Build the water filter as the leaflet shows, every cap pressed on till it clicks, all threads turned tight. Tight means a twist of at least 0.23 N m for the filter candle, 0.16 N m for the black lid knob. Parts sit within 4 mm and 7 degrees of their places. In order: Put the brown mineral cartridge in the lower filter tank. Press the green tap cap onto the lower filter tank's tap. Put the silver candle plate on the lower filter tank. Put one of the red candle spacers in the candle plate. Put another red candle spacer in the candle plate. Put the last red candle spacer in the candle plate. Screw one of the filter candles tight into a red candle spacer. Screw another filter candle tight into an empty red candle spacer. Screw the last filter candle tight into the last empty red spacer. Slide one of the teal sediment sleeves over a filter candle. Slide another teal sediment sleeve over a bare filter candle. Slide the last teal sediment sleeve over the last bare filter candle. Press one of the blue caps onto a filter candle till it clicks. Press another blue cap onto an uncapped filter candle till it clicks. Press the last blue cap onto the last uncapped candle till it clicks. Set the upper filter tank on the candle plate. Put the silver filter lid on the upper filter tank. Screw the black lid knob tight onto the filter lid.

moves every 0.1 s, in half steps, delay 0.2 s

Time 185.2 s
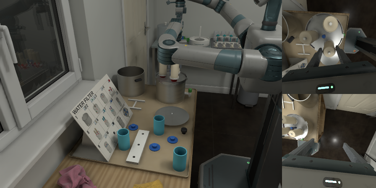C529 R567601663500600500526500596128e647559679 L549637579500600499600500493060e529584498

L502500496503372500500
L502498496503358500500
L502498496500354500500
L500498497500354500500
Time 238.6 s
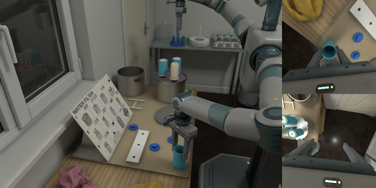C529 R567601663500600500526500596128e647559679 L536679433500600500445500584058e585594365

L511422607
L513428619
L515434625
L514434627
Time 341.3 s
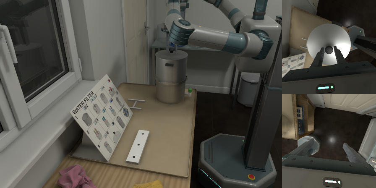C529 R584601726500600500526500596128e664558742 L545614593500600500597500523042e544564510

L503502498501440502500
L503502498501398502500
L503498498500370500500e508472497
L503496498500358500500
L500496497500354500500
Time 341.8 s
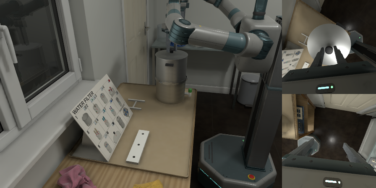C529 R584601726500600500526500596128e664558742 L545614593500600500588500548042e545563509

L502498499502354499500e510468497
L500498497502356499500
L502498496502356499500
L502498496500356500500e513466497
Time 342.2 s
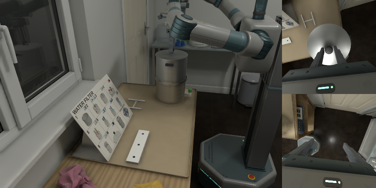C529 R584601726500600500526500596128e664558742 L545614593500600500525500597042e546557509

L503498498500354500500
L502498499501354502500
L503498498501354502500e514464499
L502498496501356502500
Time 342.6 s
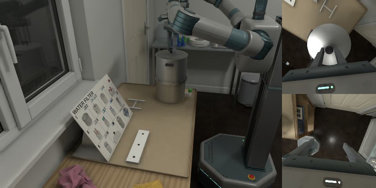C529 R584601726500600500526500596128e664558742 L545614593500600500445500584042e549551508

L502498496500356500500e518458504
L500498497502356499500
L502498499502354499500
L502498499500354500500e520458507
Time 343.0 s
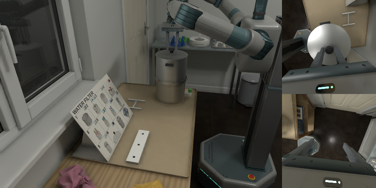C529 R584601726500600500526500596128e664558742 L545614593500600500401500516042e551545508

L503498498500354500500
L500498497501356502500
L502498496501356502500
L502498496500356500500e527452515
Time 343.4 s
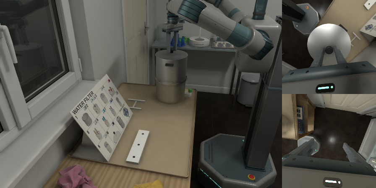C529 R584601726500600500526500596128e664558742 L545614593500600500422500438042e555538509

L502498496500354500500
L502498499500354500500
L502498499501372502500
L500498497500416500500
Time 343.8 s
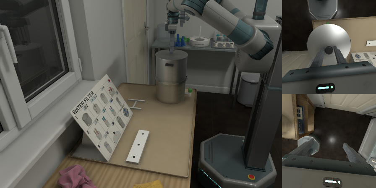C529 R584601726500600500526500596128e664558742 L545614593500600500493500400042e559530510

L502498496500458500500
hold
L502498496500496500478
hold
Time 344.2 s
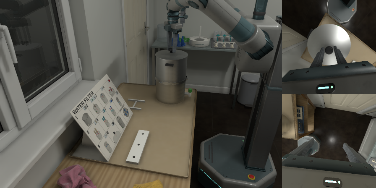C529 R584601726500600500526500596128e664558742 L545614593500600500548500412042e563524512

hold
hold
hold
hold
L500500497500544500500
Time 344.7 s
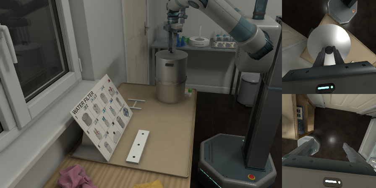C529 R584601726500600500526500596128e664558742 L545614593500600500550500413032e563524512

L500500497500590500500e477534493
L500502497500624500500
L500504497500634500500
L502504499500638500500
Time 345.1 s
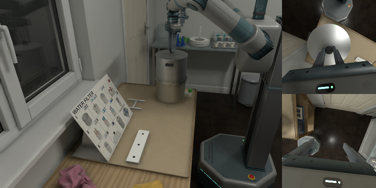C529 R584601726500600500526500596128e664558742 L545614593500600500523500403032e562526511

L503504498500638500500e471550492
L503504498500638500500
L503504498500638500500
L503504498500638500500e475546497
